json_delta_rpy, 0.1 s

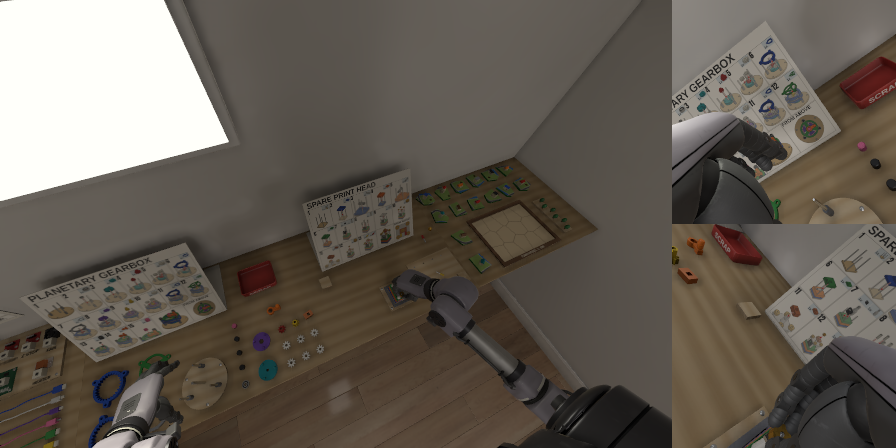R 319 -332 104, 0 1 -100, 93 37 0, 8, tips 14 35 124, 21 57 124, 5 59 125, -12 43 55, -28 40 51. L 369 320 220, 0 0 -100, -100 0 0, 96, tips 15 12 123, 26 -105 124, 5 -106 125, -16 -106 122, -40 -102 103. Base. Head -28 58. Camera 221 -32 910, 47 -25 -85, -47 -88 0

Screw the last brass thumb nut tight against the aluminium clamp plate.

{"right": {"rotation": {"roll": 0.2, "pitch": 0.0, "yaw": -1.5}, "grip": 0.00, "thumb": {"thumb_x": -0.5, "thumb_y": -2.5, "thumb_z": 2.0}, "index": {"index_x": 0.0, "index_y": 1.9, "index_z": 1.4}, "middle": {"middle_x": 0.0, "middle_y": 2.1, "middle_z": 1.5}}}
